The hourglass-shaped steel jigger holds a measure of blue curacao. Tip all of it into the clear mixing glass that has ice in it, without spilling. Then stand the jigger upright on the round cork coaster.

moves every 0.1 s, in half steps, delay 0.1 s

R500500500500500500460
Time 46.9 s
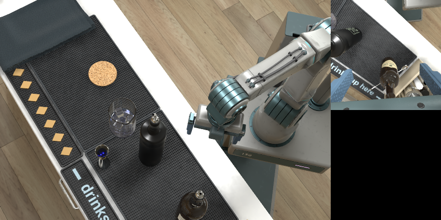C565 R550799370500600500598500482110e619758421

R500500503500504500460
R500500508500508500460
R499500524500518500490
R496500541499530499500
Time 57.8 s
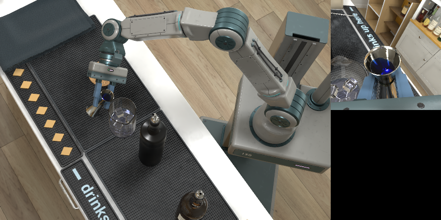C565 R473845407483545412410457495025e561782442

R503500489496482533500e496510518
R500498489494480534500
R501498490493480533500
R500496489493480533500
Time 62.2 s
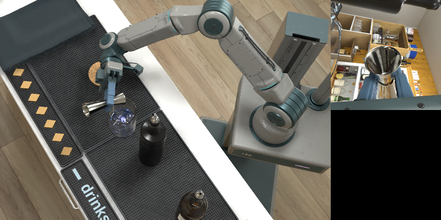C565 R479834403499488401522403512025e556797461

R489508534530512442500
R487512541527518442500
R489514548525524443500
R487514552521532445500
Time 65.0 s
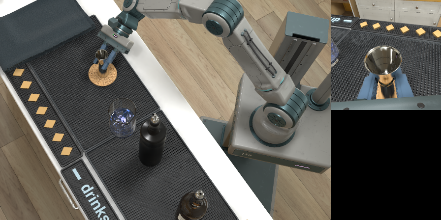C565 R467870457450550429418500558027e559792460

hold
R504498504
R510496513
R520492528500500500540
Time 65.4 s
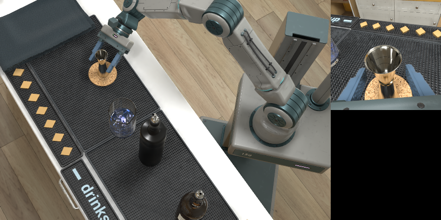C565 R467870457450550429418500558064e560792460

R531488542500500500540
R540482554500500500540
R543478559500500500540
R541474558500500500540e527492524
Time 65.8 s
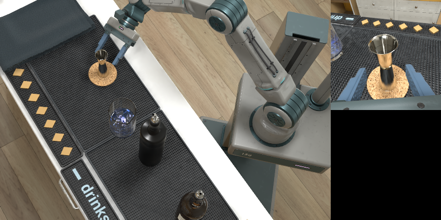C565 R473868465450550429418500558064e563791463

R535474549500500500540
R527476538500500500540
R518484524500500500510
R510490513
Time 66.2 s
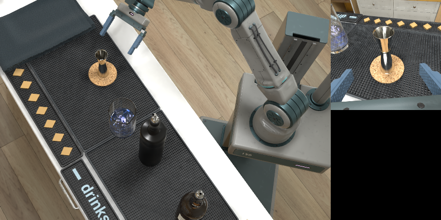C565 R480862475450550430418499558109e568789467

hold
hold
hold
hold
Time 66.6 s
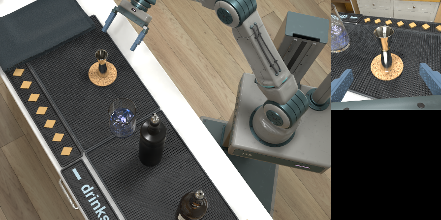C565 R482861477450550429418499558110e568789467

hold
hold
hold
hold
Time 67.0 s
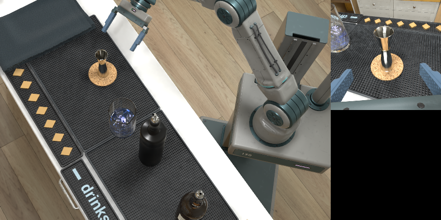C565 R481861477450550429418499558110e568789467

hold
hold
hold
hold
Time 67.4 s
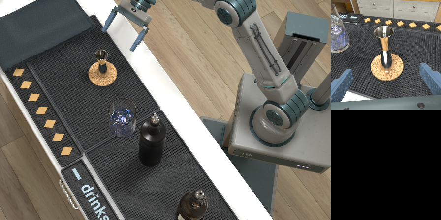C565 R481861477450550429418499558110e568789467

hold
hold
hold
hold
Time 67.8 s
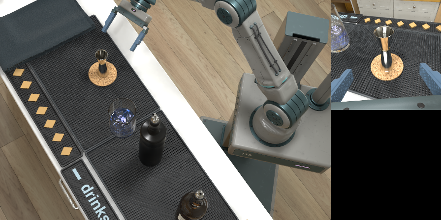C565 R481861477450550429418499558110e568789467

hold
hold
hold
hold
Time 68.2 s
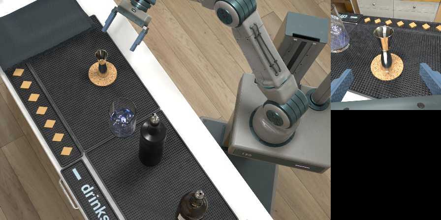C565 R481861477450550429418499558110e568789467

done
